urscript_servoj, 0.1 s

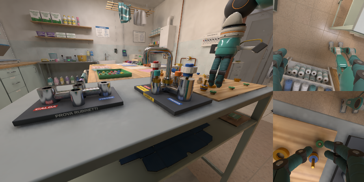R joints 99 134 -98 123 -77 71 92, 268 -518 917, 1 3 -100, -7 100 3, 24, tips 0 -21 145, 12 20 146, -12 20 146. L joints 100 118 -49 124 -56 106 -51, 301 380 1116, 0 0 -100, 0 -100 0, 126, tips 0 75 145, 12 -74 147, -12 -74 147. Torso joints 433. Base. Head -38 20. Camera 176 -57 1010, 74 -58 -34, -62 -79 0
servoj([1.7299, 2.3315, -1.7072, 2.1381, -1.3412, 1.2310, 1.6126]) # right
rq_move(207) # right
set_thumb([0.000, -0.021, 0.145]) # right
set_index([0.012, 0.020, 0.146]) # right
set_middle([-0.012, 0.020, 0.146]) # right
servoj([1.7427, 2.0525, -0.8558, 2.1591, -0.9714, 1.8421, -0.8892]) # left
rq_move(0) # left
set_thumb([0.000, 0.075, 0.145]) # left
set_index([0.012, -0.074, 0.147]) # left
set_middle([-0.012, -0.074, 0.147]) # left
set_torso([0.433])
set_base([0.000, 0.000, 0.0000])
set_head([-0.6646, 0.3487])

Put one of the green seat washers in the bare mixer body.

servoj([1.7270, 2.3286, -1.7112, 2.1393, -1.3448, 1.2232, 1.6152]) # right
rq_move(206) # right
set_thumb([0.000, -0.022, 0.145]) # right
set_head([-0.6623, 0.3476])
